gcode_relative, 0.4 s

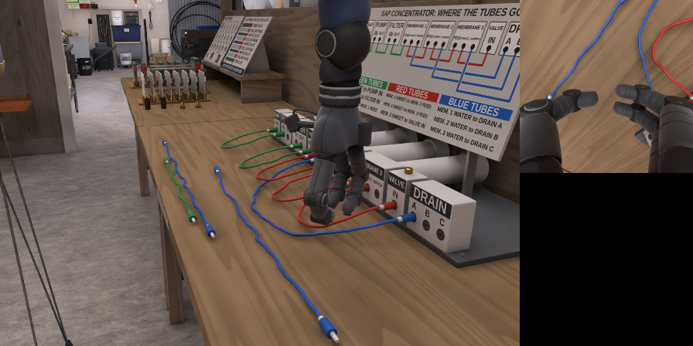R 531 -788 93, 0 0 -100, 92 40 0, 23, tips 0 -24 158, 15 22 160, -15 22 160. Base. Camera 63 -1278 391, 53 79 -32, 83 -56 0

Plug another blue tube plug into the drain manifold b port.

G91 G1 X-67.1 Y-79.5 Z-15.0 A0.1 B0.1 C-15.1 S23.0
